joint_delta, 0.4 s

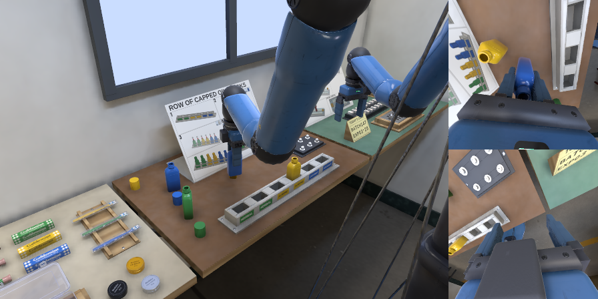R joints 20 24 79 0 -104 -15, 549 -387 176, 0 0 -100, -8 -100 0, 94. L joints -12 21 75 0 -96 93, 553 116 121, 0 0 -100, -99 16 0, 34. Torso joints 831. Base. Camera -310 570 710, 78 -38 -49, -45 -89 -2

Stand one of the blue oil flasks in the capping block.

R500500501500500500500 L377543457505513692490 B500500500
